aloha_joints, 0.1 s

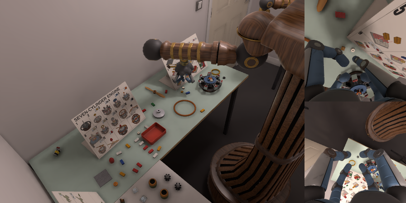R joints 76 79 -88 143 84 -100 -18, 435 -301 1116, 0 0 -100, 10 100 0, 43, tips 0 -32 179, 32 0 179, 0 31 179, -32 0 179. L joints 42 88 -122 108 69 -53 -97, 641 166 891, 15 -9 -99, 98 16 13, 15, tips 0 0 179, 34 0 132, 0 -35 132, -34 0 132. Torso joints 443. Base. Camera -408 982 1965, 64 -32 -70, -52 -85 -9
[0.728, 1.536, -2.128, 1.880, 1.209, -0.920, -1.693, 0.08, 0.000, 0.000, 0.179, 0.034, 0.000, 0.132, 0.000, -0.035, 0.132, -0.034, 0.000, 0.132, 1.322, 1.371, -1.543, 2.491, 1.465, -1.747, -0.316, 0.22, 0.000, -0.032, 0.179, 0.032, 0.000, 0.179, 0.000, 0.031, 0.179, -0.032, 0.000, 0.179, 0.443, 0.000, 0.000, 0.000]

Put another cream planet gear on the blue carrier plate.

[0.727, 1.532, -2.130, 1.877, 1.204, -0.920, -1.690, 0.08, 0.000, 0.000, 0.179, 0.034, 0.000, 0.133, 0.000, -0.035, 0.132, -0.034, 0.000, 0.132, 1.322, 1.371, -1.543, 2.491, 1.466, -1.747, -0.316, 0.22, 0.000, -0.032, 0.179, 0.032, 0.000, 0.179, 0.000, 0.032, 0.179, -0.032, 0.000, 0.179, 0.443, 0.000, 0.000, 0.000]
